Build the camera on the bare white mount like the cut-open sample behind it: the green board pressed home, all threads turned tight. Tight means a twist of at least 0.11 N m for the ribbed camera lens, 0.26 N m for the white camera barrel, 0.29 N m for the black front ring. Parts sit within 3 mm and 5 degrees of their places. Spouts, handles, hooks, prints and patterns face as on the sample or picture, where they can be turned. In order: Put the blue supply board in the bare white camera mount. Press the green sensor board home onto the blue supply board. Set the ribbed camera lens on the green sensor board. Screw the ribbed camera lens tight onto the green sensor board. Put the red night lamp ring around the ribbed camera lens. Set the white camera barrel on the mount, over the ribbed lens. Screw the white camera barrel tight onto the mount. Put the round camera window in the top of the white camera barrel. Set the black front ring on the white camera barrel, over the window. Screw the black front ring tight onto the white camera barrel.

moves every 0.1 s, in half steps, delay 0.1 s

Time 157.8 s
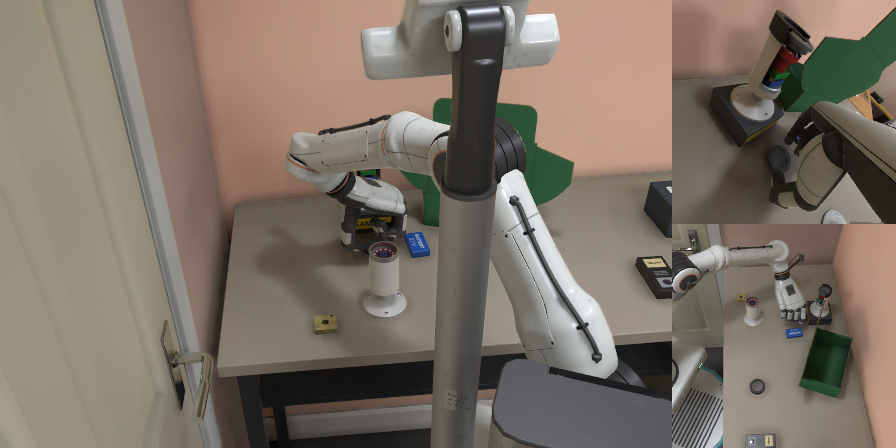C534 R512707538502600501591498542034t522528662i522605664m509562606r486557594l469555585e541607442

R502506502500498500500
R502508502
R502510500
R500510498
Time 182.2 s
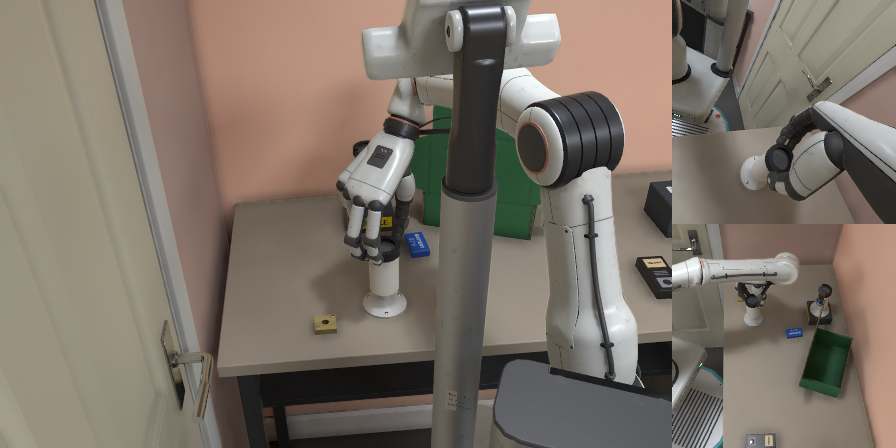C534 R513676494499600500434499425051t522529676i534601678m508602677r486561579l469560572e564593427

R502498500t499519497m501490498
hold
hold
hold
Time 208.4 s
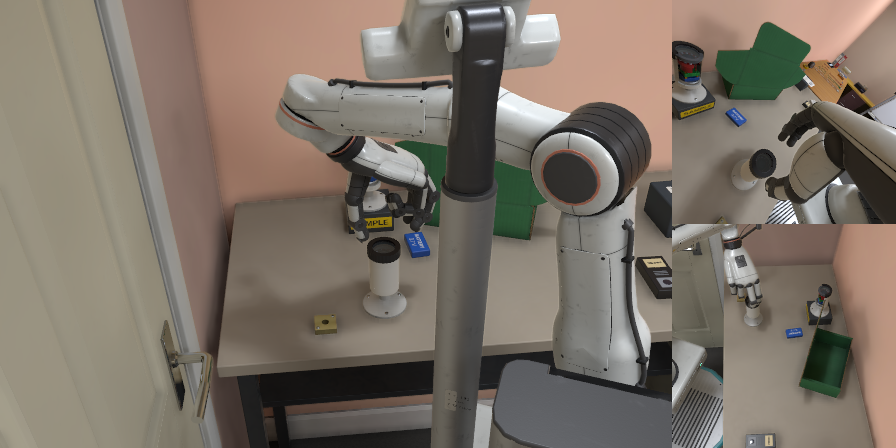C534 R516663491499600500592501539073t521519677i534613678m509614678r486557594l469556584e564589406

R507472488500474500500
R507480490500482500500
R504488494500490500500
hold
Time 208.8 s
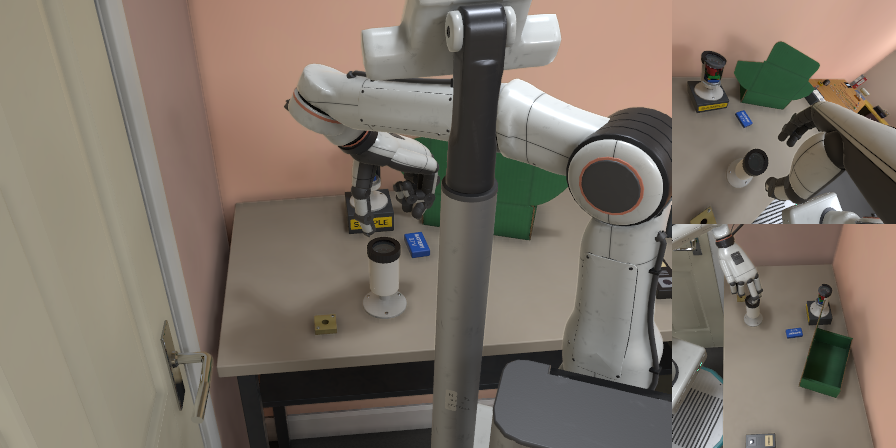C534 R517657489500600500582500557073t521519677i534613678m509614678r486557594l469556584e571588400

hold
R502500500500500500500
hold
hold
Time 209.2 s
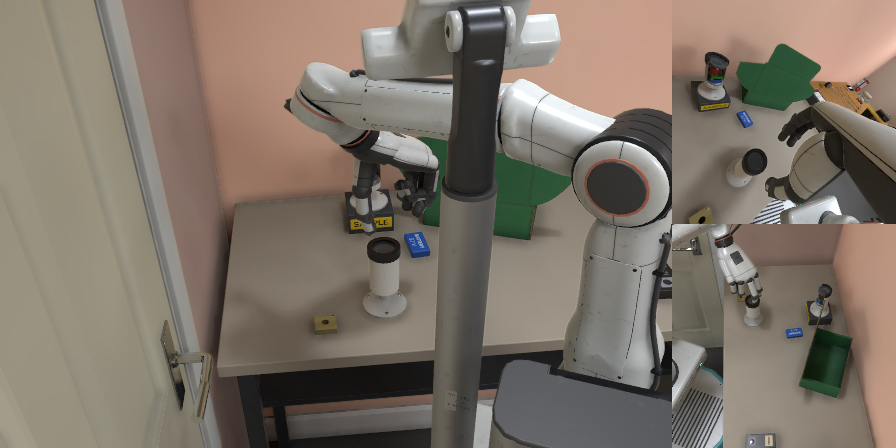C534 R517657489500600500581500558073t521519677i534613678m509614678r486557594l469556584e571588399

hold
hold
hold
hold
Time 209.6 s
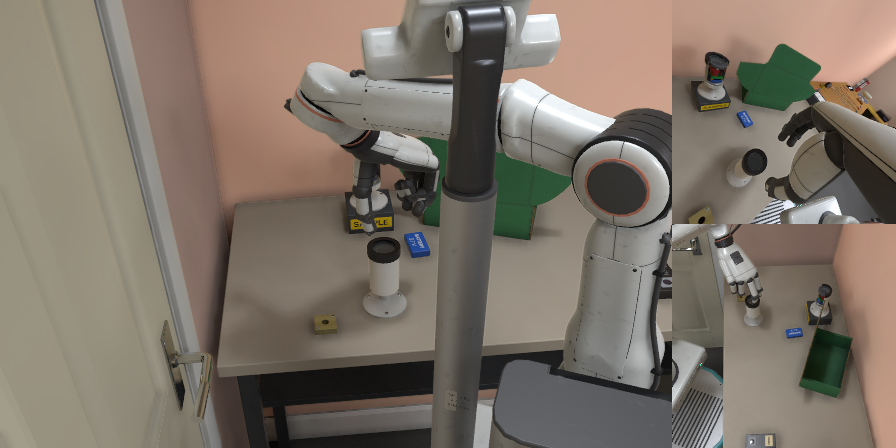C534 R517657489500600500581500558073t521519677i534613678m509614678r486557594l469556584e571588399

done
